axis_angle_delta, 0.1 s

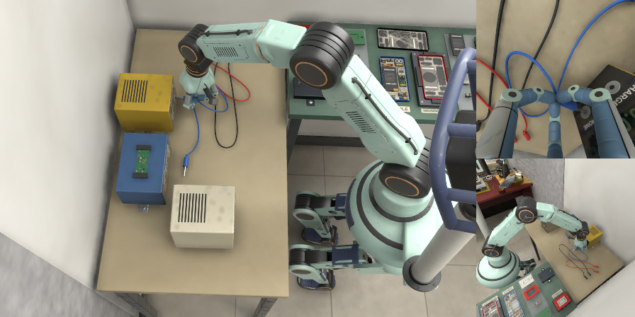R 525 -198 841, 7 1 -100, 98 17 7, 3, tips 0 -9 131, 9 4 132, -9 3 132. Base. Camera 324 506 1995, 4 -42 -91, -99 -15 3

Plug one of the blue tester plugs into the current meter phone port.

position: 0.7 0.1 0.0; gripper: 0.0; thumb: 0.0 0.2 -0.1; index: -0.5 -0.2 -0.2; middle: 0.5 -0.1 -0.3
base: 0.0 0.0 0.0
